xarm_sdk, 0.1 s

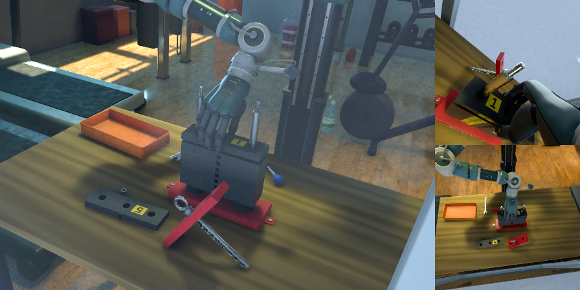R 478 -52 975, -1 -9 -100, 100 -8 -1, 49, tips 16 15 124, 21 77 125, 4 81 126, -13 82 122, -28 74 109. Base. Camera 1184 241 1395, -80 -35 -49, -44 90 7
arm.set_servo_cartesian([477.5, -52.1, 975.5, -179.6, 5.4, 85.6])
arm.set_gripper_position(430)
arm.move_thumb(15.6, 15.2, 124.3)
arm.move_index(21.1, 76.9, 125.3)
arm.move_middle(4.0, 80.5, 125.5)
arm.move_ring(-12.6, 81.9, 121.5)
arm.move_little(-27.6, 73.8, 109.2)
base.move(0.0, 0.0, 0.0)

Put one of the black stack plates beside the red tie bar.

arm.set_servo_cartesian([477.5, -50.8, 1008.4, -179.9, 5.2, 85.5])
arm.set_gripper_position(301)
arm.move_thumb(16.8, 46.0, 116.3)
arm.move_index(20.8, 58.3, 121.3)
arm.move_middle(4.0, 68.6, 122.7)
arm.move_ring(-12.5, 76.9, 120.9)
arm.move_little(-27.5, 73.7, 109.2)
base.move(0.0, -0.1, 0.0)
